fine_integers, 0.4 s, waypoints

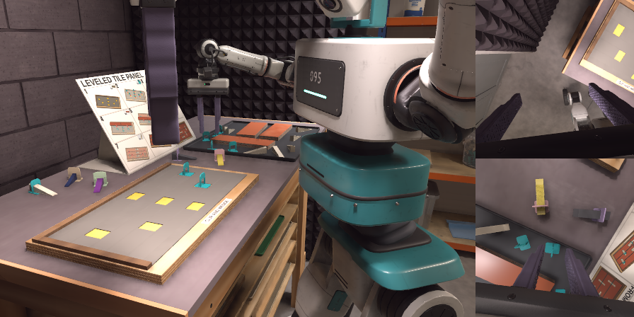R 268 -537 982, 0 1 -100, 95 -32 0, 40. L 457 267 1193, 0 0 -100, 0 -100 0, 128. Base. Camera 475 686 1277, -23 -92 -31, -97 24 -1
26756,-53680,98177,-25515,-18259,-111,3997,45749,26722,119291,31404,27,15,12800,0,0,0

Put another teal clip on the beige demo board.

25925,-54958,97448,-25505,-18364,-30,4054,45774,26750,119250,31412,27,15,12800,-16,0,4
